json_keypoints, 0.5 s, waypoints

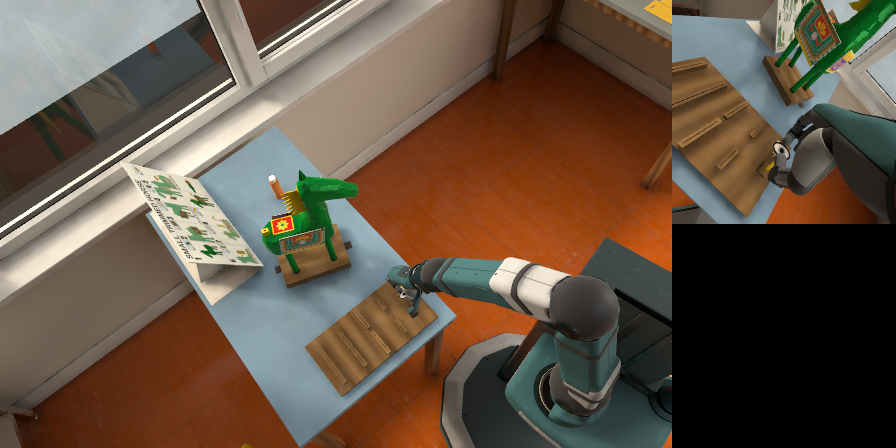R 79 -428 840, 6 15 -99, -8 -98 -16, 8, tips 17 31 107, 18 63 108, 7 44 67. Base. Camera 424 -133 2108, -27 -40 -88, -64 76 -14
{"arm": {"points": [71.1, -446.4, 958.4, 79.7, -414.5, 842.2, 77.4, -441.8, 837.8], "thumb": [17.3, 30.7, 106.5], "index": [17.7, 62.9, 107.7], "middle": [6.6, 44.1, 67.3]}, "base": [0.0, 0.0, 0.000]}

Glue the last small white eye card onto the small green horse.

{"arm": {"points": [70.9, -446.7, 958.2, 79.2, -418.6, 841.4, 77.6, -438.3, 838.3], "thumb": [17.9, 34.8, 104.4], "index": [18.7, 59.3, 105.8], "middle": [6.7, 44.1, 67.5]}, "base": [96.0, -4.8, -0.098]}
